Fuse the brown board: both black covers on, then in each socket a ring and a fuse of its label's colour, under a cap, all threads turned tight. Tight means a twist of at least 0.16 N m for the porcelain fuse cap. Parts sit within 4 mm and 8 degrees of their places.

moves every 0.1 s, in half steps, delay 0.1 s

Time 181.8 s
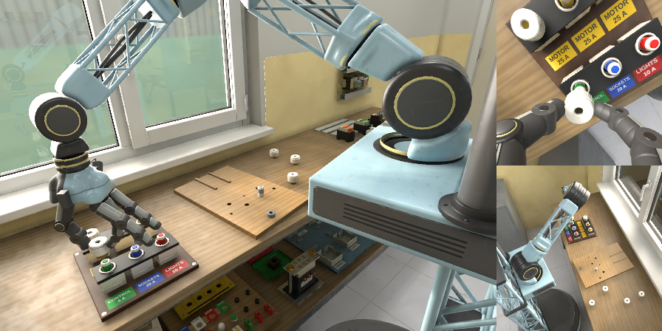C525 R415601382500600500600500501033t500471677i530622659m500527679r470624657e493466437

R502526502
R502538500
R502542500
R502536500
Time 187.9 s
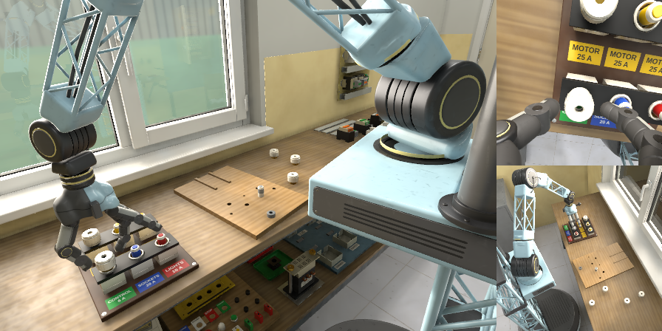C525 R416610382500600501562500578052t500463676i530622660m500538678r470624657e492456359

R500500500500396500500m500497500
R500498500500396500500
R500498500498396500500
R498500500498396500500
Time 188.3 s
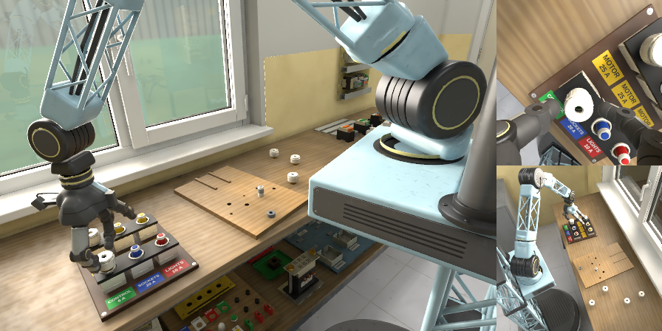C525 R415609382500600501489499599048t500463676i530624658m500535678r470624657e491454371

R500500500498394500500
R500500498500392500500
R500500500500392500500
R500500498498392500500
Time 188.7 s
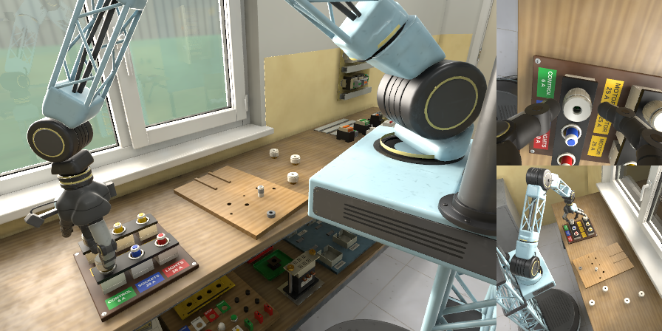C525 R415610382500600500421500562048t500463676i530624658m500534678r470624657e490453382

R502498500498394500500
R502498500498396500500
R502500498498396500500
R500500500500396500500
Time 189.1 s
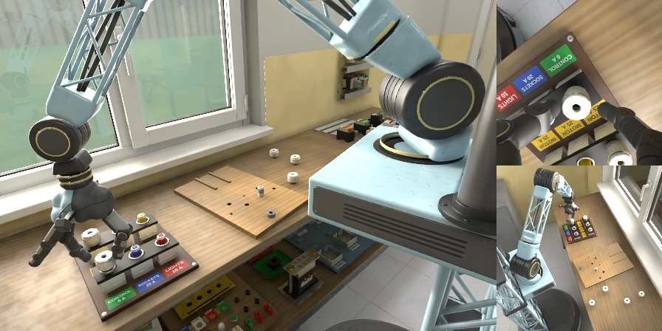C525 R415609382500600500401500486048t500463676i530624658m500534678r470624657e490453394

R502500500500396500500
R502500500498396500500
R502500500498398500500
R500500502498400500500
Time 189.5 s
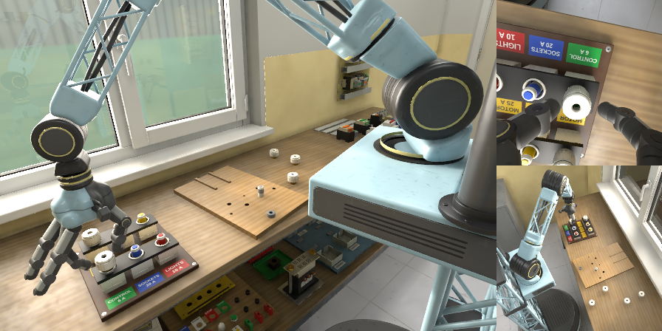C525 R415609382500600500440500420048t500463676i530624658m500534678r470624657e490456406

R500500500498400502500
R500500500500400502500
R502498500500402500500
R502500500500404500500
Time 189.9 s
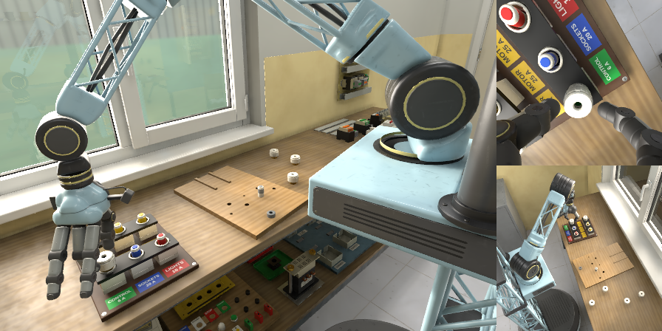C525 R415609382500600500510500401048t500463676i530624658m500534678r470624657e490459417

R500500502498406500500
R500500502498406500500
R500500500500404500500
R500502500500406502500
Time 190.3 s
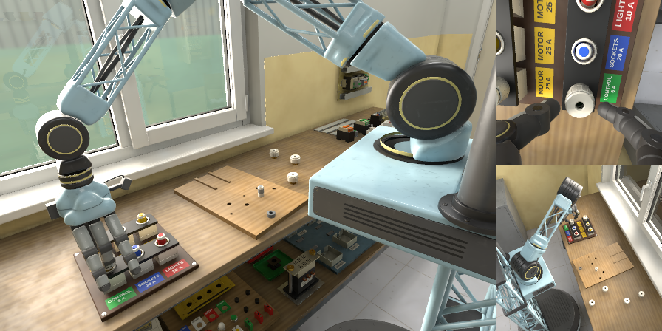C525 R415609382500600500573500432048t500463676i530624658m500534678r470624657e490464427

R502506500498408502500
R502508502498414500500
R500510502500430500500
R498508500500450500500
